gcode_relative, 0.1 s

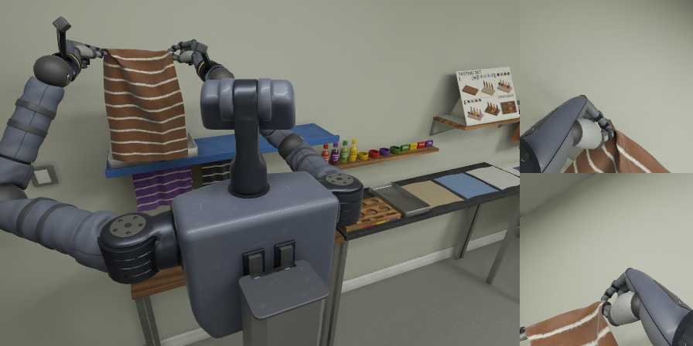R 607 49 1705, 63 77 -7, 65 -48 59, 0, tips 16 40 123, 17 54 124, 6 45 63, -10 43 56, -22 42 51. L 608 241 1716, 63 -77 -14, -76 -57 -31, 0, tips 14 -40 125, 17 -51 126, 6 -45 63, -11 -43 56, -22 -42 51. Base. Camera -455 174 1816, 83 -32 -45, -37 -93 -1

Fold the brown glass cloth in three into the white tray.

T1 G91 G1 X1.9 Y-0.4 Z-0.1
T2 G91 G1 X1.8 Y-0.2 Z0.5
